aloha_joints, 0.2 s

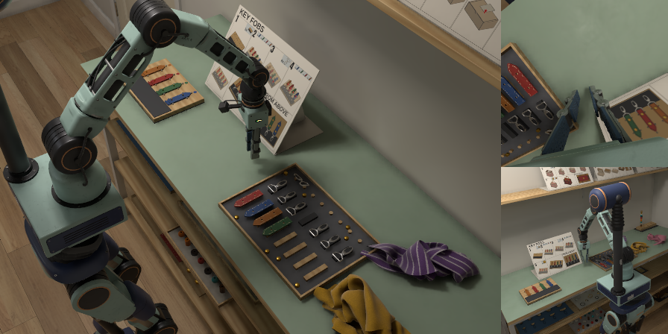R joints 4 39 1 100 -1 41 12, 536 -28 914, 0 0 -100, 26 97 0, 26. Torso joints 405. Base. Camera -196 -1124 2211, 38 58 -72, 83 -55 0
[0.067, 0.682, 0.013, 1.750, -0.011, 0.713, 0.214, 0.19, 0.405, 0.000, 0.000, 0.000]

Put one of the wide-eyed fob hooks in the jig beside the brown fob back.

[0.193, 0.710, 0.045, 1.706, -0.044, 0.730, 0.005, 0.19, 0.405, 0.000, 0.000, 0.000]
